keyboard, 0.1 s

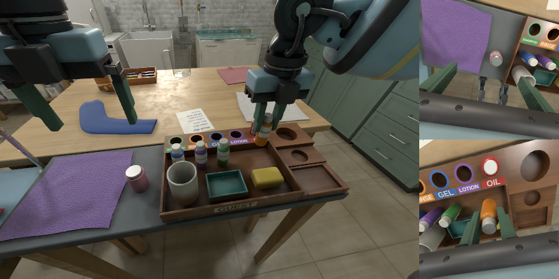R 130 220 295, 0 100 0, 99 0 17, 29. L -192 149 216, 0 100 0, 99 0 15, 110. Base. Head -9 42. Camera 338, 0 67 74, 100 0 0

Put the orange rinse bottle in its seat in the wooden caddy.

R> a13 w7 x3
